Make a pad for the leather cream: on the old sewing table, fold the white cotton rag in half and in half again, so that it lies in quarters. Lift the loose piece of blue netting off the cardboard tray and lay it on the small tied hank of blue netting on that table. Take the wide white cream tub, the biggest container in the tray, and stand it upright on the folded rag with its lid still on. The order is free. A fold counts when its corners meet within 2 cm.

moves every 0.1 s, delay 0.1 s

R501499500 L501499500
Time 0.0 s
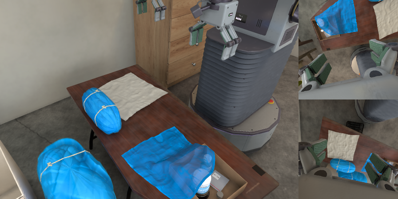C539 R504582499500600500562500422112e517540597 L551575405500600500437500578112e650535404

R498502501500502500500 L499502502500498500500
R494507502500505500493 L496506506500495500495
R487515504500510500500 L492513511500491500500
R481522505500514500489 L488520515500487500495
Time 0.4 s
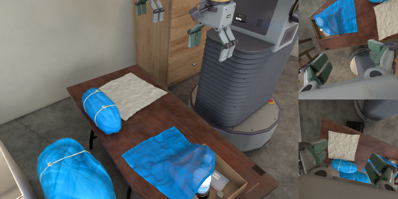C539 R502585499500600500558500418107e517541598 L549578407500600500433500575107e649535404

R477527506500517500500 L485525518500484500500
R475529506500518500495 L483527520500483500496
R475530507500519501500 L483527521501482501500
R475530506499519501495e498507500 L483527521501482501495
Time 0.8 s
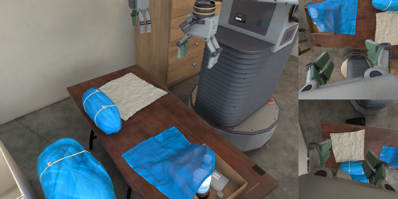C539 R491597502501600501535500406095e516545599 L542589415500600500417500556098e643538405

R475529506499519501500e498507498 L484528520500482500500e479506509
R475529506500519501495 L483527520500482500496
R475530507500519500500 L483527520501482501500
R475530506500518500495 L483528520501482501496
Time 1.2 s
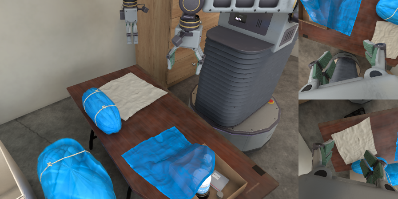C539 R480611505501600501507500400085e515549599 L534602423500600501405500532089e635540409

R475530506500519501500 L483528520500482501500
R475530506500519501495 L483528520500482501496
R475529506499519501500 L483527520501482501500
R475529505499519501495 L484527521501482500496
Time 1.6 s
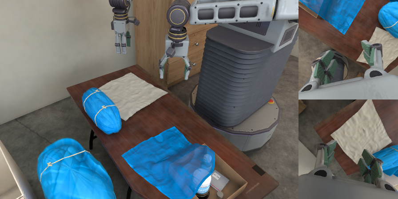C539 R468625508501600500478501402075e513554597 L526614432499600502400499505081e626545413

R475530506500519501500e496509486 L483527520500482500500e476512517
R475530506500518500495 L483527520500482501496e478512517
R475530506500518500500 L483527520500482501500e478515518
R476533506500519501496 L484528520500482501496e477517519
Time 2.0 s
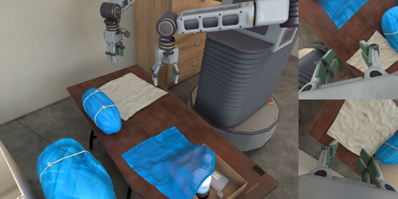C539 R457639510501600500452501412065e512558593 L518627441499600502403500477073e617550419

R476537506500518501500 L483527520501482501500
R478539505500516501500 L483528520501482501495
R485535503500512501500 L483530520500482500500
R493527501499506501500 L483531521500482500497
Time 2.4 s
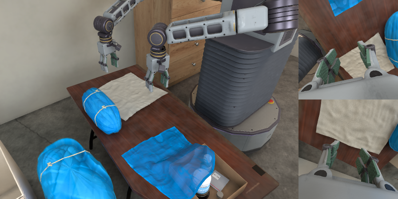C539 R447656513501600501431501427061e510565585 L510640449499600503413500451063e608557427

R499515500499502501500 L484533519500483501500
L487537517500485501500
L491533512500489501500
L496525506
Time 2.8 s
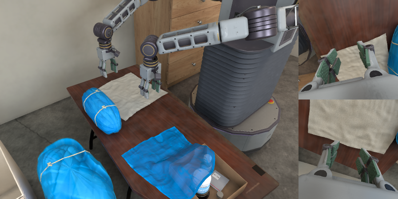C539 R445662513500600500429500430061e510570583 L503656457499600502427501432060e600568438

L500514501500498501500
L501505500
hold
hold
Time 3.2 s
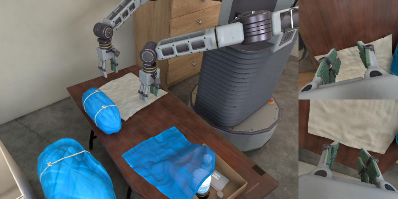C539 R445662513500600500429500430061e510569583 L502662458498600502429500429060e599573442

L502498500
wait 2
R502497500
R502496500
hold
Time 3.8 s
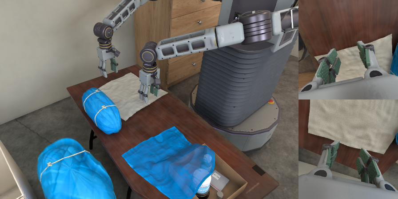C539 R446662513500600500429500430061e510569583 L502662458498600502429500430060e599573441

hold
hold
R506506497 L496504503
R510513494 L491510505500500501500
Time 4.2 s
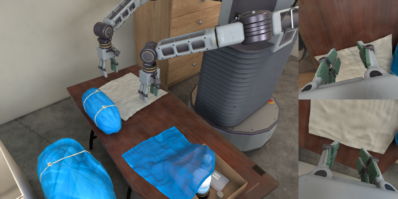C539 R446661513500600500429500430061e510569583 L502662458498600502429500430060e599573441

R511519492 L489516507501501501500
R511519492 L487517506
R511519492 L489517507
R508519495 L494516505500500501500
